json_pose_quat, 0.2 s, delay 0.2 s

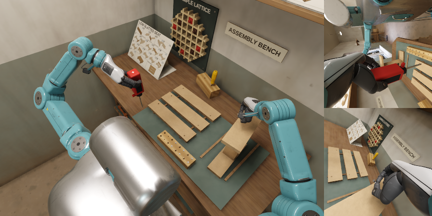R 577 -79 347, -1 12 -99, 83 55 6, 0, tips 18 38 106, 19 52 107, 6 44 67. L 358 309 452, 76 -21 -61, 27 96 0, 36, tips 17 -21 124, 23 -72 126, 7 -72 125. Base. Camera 22 -173 959, 46 45 -77, 70 -72 0
{"right": {"position": [0.577, -0.079, 0.347], "rotation": [0.035, -0.471, -0.880, -0.050], "gripper": 0.000, "thumb": [0.018, 0.038, 0.106], "index": [0.019, 0.052, 0.107], "middle": [0.006, 0.044, 0.067]}, "left": {"position": [0.358, 0.309, 0.452], "rotation": [0.437, 0.121, 0.889, -0.059], "gripper": 0.036, "thumb": [0.017, -0.021, 0.124], "index": [0.023, -0.072, 0.126], "middle": [0.007, -0.072, 0.125]}, "base": [0.000, 0.000, 0.000]}

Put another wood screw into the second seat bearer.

{"right": {"position": [0.581, -0.080, 0.352], "rotation": [0.161, -0.488, -0.851, -0.108], "thumb": [0.018, 0.040, 0.106], "index": [0.019, 0.051, 0.106], "middle": [0.006, 0.044, 0.068]}, "left": {"position": [0.358, 0.309, 0.453], "gripper": 0.020, "thumb": [0.020, -0.057, 0.111], "index": [0.021, -0.052, 0.120], "middle": [0.006, -0.053, 0.118]}}
